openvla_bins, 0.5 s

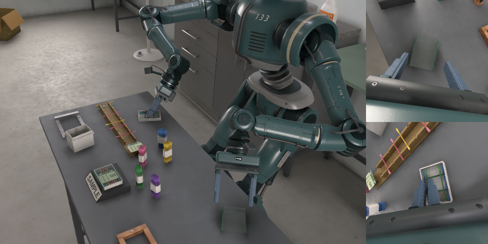R -121 -32 1309, -52 84 17, -12 -27 95, 7. L 131 202 929, -12 99 -10, -99 -11 7, 78. Base. Camera 734, 3 -83 -56

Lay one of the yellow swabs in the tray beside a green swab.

80 104 136 147 99 127 19 128 128 128 128 128 128 180 128 128 128
